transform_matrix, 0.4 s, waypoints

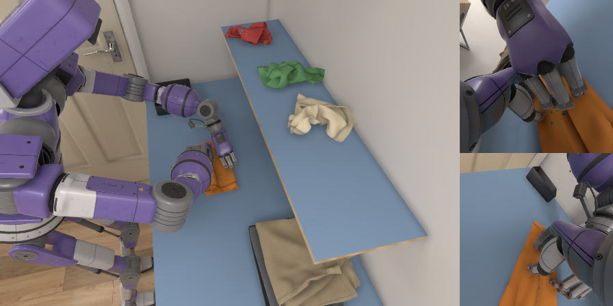R 464 107 782, 21 2 -98, 5 100 3, 36, tips 15 21 124, 21 72 125, 4 72 125, -13 73 122. L 543 108 776, 21 -1 -98, -10 99 -3, 36, tips 15 -21 125, 21 -72 125, 4 -72 125, -13 -73 121. Base. Camera 416 -625 1700, 13 64 -76, 97 -23 -3
right matrix: -0.977 0.052 0.208 0.464 0.058 0.998 0.022 0.107 -0.207 0.033 -0.978 0.782; gripper: 0.036; thumb: 0.015 0.021 0.124; index: 0.021 0.072 0.125; middle: 0.004 0.072 0.125; ring: -0.013 0.073 0.122
left matrix: -0.972 -0.105 0.209 0.543 -0.109 0.994 -0.011 0.108 -0.206 -0.034 -0.978 0.776; gripper: 0.036; thumb: 0.015 -0.021 0.125; index: 0.021 -0.072 0.125; middle: 0.004 -0.072 0.125; ring: -0.013 -0.073 0.121
base: 0.000 0.000 0.000

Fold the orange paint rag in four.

right matrix: -0.977 0.052 0.208 0.459 0.058 0.998 0.021 0.107 -0.207 0.033 -0.978 0.782; ring: -0.012 0.073 0.121
left matrix: -0.972 -0.105 0.208 0.549 -0.110 0.994 -0.012 0.108 -0.206 -0.034 -0.978 0.775
